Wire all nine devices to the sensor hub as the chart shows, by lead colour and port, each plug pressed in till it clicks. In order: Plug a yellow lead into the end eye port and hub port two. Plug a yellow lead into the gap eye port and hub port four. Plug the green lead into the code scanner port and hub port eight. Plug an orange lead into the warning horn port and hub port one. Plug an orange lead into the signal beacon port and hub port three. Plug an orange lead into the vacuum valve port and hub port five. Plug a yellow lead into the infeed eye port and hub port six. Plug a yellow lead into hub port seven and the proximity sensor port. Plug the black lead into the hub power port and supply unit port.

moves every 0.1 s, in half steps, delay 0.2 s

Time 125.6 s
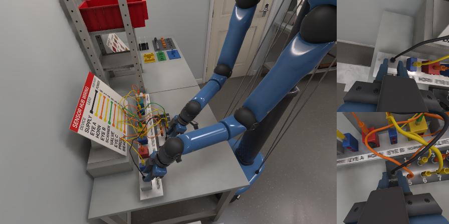C546 R484687383443582490483500599028e566631452 L460676323444582491484500599028e567628358

R517406511 L523436506
R519412528 L533444515
R522420548 L547452526
R522436568 L559460535
R524454584 L570468542
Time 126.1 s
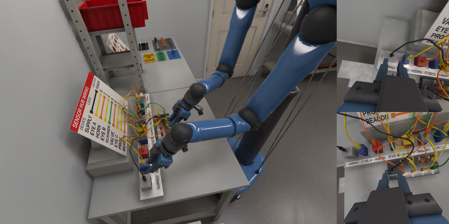C546 R489662388443582489483501599028e569633455 L467659326444582491484500599028e571631360

R522468592 L576478545
R523478596 L579486547
R521488597502502500500 L579492547
R521496597 L577496547
R521500599 L579502547
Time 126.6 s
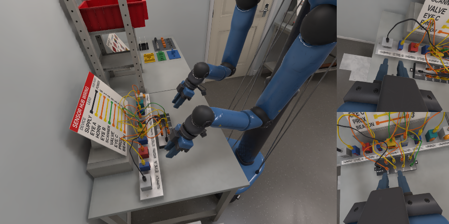C546 R495652412443582489483501599028e578638468 L487652338443582491484500599028e587637367

R521500599 L579504549500500500500
R521502597 L577504547
R520506591 L572506546
R517506577 L564506538
R514506563 L551506530
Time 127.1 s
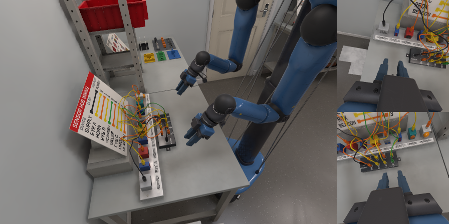C546 R501652439443582490483500599028e593639483 L509652351443582490484500599028e609639375

R510506545 L536506521
R507504530 L523506514
R501502516 L513504507
hold
hold
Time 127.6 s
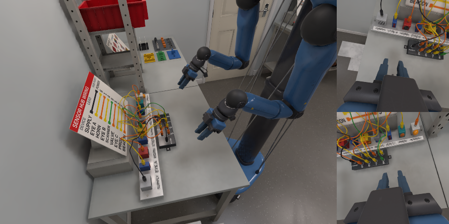C546 R504653452443582490483500599028e604638487 L520653358443582490484500599028e625637378

L500500500
hold
hold
hold
hold
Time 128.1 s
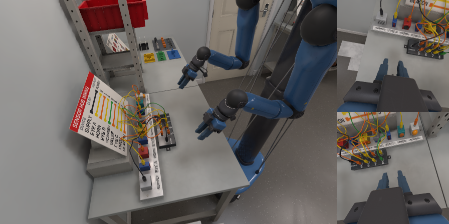C546 R504653453443582490483500599028e605638487 L520653358443582491484500599028e625637378

hold
hold
hold
hold
hold
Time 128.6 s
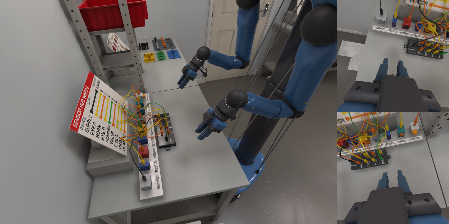C546 R504653453443582490483500599028e605638487 L520653358443582491484500599028e625637378

done
